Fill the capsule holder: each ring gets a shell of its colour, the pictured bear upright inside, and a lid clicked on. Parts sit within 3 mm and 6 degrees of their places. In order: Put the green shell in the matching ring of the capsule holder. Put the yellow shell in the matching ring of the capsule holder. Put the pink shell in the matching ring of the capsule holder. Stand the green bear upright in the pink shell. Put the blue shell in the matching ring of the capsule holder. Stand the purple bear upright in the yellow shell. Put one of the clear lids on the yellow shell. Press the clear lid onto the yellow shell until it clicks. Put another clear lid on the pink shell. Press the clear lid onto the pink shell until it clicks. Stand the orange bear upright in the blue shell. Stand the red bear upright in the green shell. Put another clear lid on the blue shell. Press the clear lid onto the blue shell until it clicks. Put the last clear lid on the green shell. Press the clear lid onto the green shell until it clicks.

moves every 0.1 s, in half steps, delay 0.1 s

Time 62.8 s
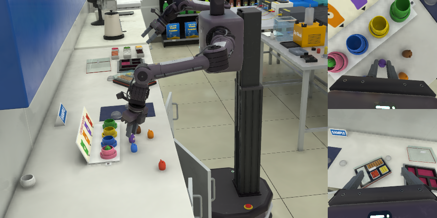C522 R463640852426566486472489595110e581608891 L453692643475594521562500578023e544612637

hold
L501492502500498500500
L501482502500494500500
L495468503500484500500
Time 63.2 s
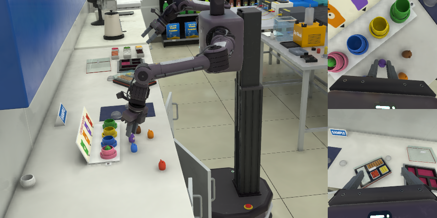C522 R463640852426566486472489595110e581608891 L453691643474594521561500579023e544612637

L487458506500474500500
L476454514500468500500
L465454520500466500500
L454460525499468498500
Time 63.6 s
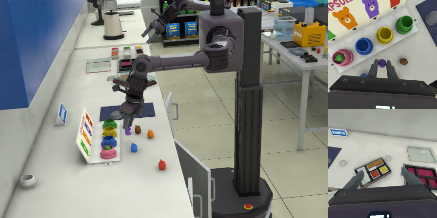C522 R463640852426566486472489595110e581608891 L449682645470594515544499590023e544611637

L450470530500468500500
L448478530498466501500
L448484530498466501500e450478521
L452490529500468500500e451480522
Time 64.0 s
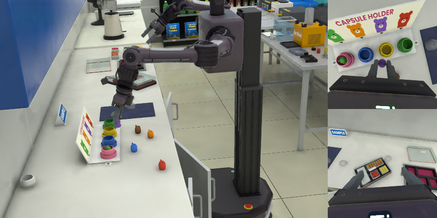C522 R462640852426566486472489595110e581608891 L437676652468594507519500598023e535608640

L458496523501468502500e453492522
L469508518500468500500
L479516511500470500500
L491516504499482503500
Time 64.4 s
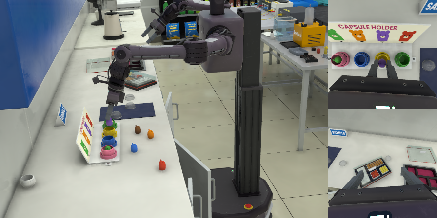C522 R462640852426566486472489595110e581607891 L429676656467595500498500600023e525605645

L499512503
L503506501500500500500
L503504501
L503504501
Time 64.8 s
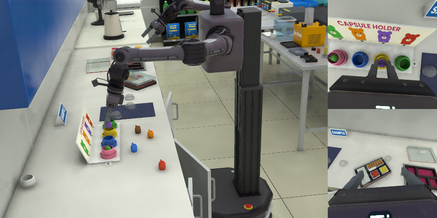C522 R463640852426566486472489595110e582607891 L428679657467594497490500599023e523606645

hold
hold
hold
L502510499
L502524499
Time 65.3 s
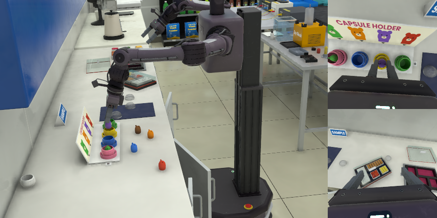C522 R463640852426566486472489595110e581607891 L428680657467594497490500599023e523607645

L503532501
L503530501
L502522499
L502512499
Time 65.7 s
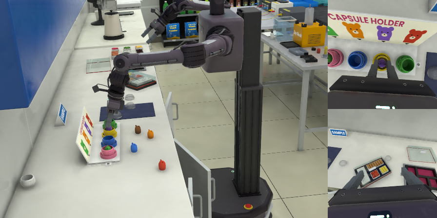C522 R462640852426566486472489595110e581607891 L428686657467594497490500599023e522609645

hold
L503500501
hold
hold
L503498501500500500510
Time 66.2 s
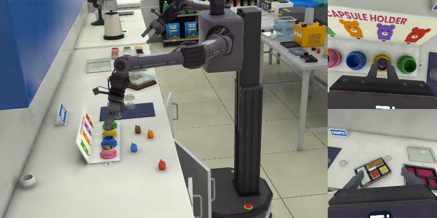C522 R463640852426566486472489595110e582607891 L428688657467594497490500599023e522610645

hold
hold
hold
hold
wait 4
